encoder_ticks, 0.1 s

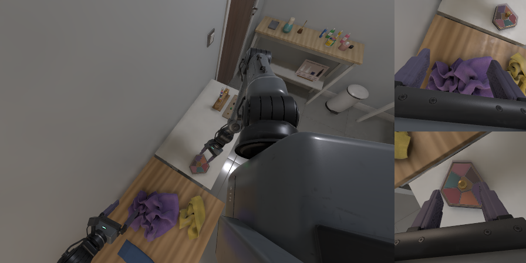R joints -13 78 -75 120 22 -11 -150, 158 -270 142, 41 44 -80, 74 -68 1, 60. L joints 67 37 -92 83 -48 23 -145, 481 65 266, -15 -69 -71, -98 18 3, 94. Torso joints 630. Base. Camera 171 -60 961, 8 -41 -91, -98 -18 0
1899,2939,1192,3415,2298,1925,337,60,2809,2471,998,2993,1507,2306,399,94,630,0,0,2048

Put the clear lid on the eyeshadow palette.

done
